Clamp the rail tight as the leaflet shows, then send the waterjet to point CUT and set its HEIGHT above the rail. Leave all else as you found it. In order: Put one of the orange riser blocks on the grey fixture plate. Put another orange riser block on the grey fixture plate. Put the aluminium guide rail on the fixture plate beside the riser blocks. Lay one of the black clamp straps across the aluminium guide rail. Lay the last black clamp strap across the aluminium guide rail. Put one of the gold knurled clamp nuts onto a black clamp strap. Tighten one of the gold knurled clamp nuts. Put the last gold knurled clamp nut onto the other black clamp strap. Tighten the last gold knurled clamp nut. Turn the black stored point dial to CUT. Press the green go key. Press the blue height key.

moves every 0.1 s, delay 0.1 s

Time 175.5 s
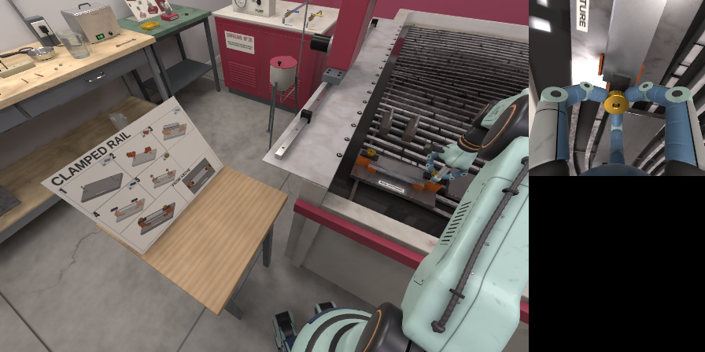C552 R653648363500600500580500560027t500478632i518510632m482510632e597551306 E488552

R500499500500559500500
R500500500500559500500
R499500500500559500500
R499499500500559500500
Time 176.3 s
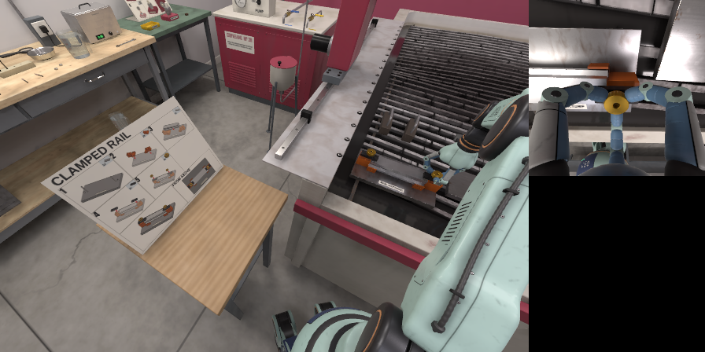C552 R653649363500600500552500415027t500478632i518510632m482510632e597551306 E488552

R500499501500559500500
R500500501500555500500
R500500501500535500500
hold
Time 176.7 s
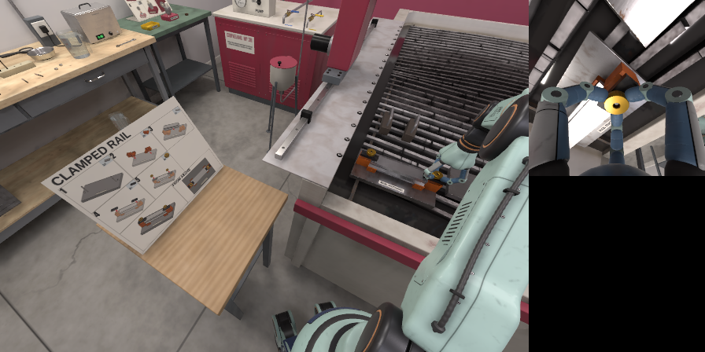C552 R653649363500600500459500409026t500478632i518510632m482511632e597551306 E488552

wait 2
Rt500502499i496498498m504497497
Rt500499500i499500500m501500500
R500499500499498500500t500498500i502501500m498501500
R500500500499493500500t500496500i503502500m497502500
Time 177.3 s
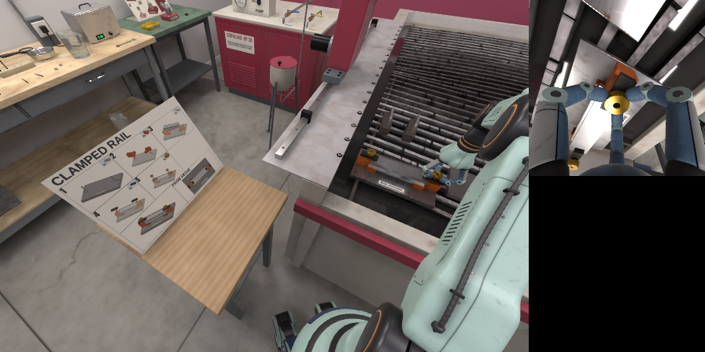C552 R653649363500600500449500414028t500478632i519511632m481511633e597551306 E488552

R500500500500473500500t500496500i503502500m497502500
R500500500500453500500
R500500500500444500500i502501500m498501500
R500500500500442500500
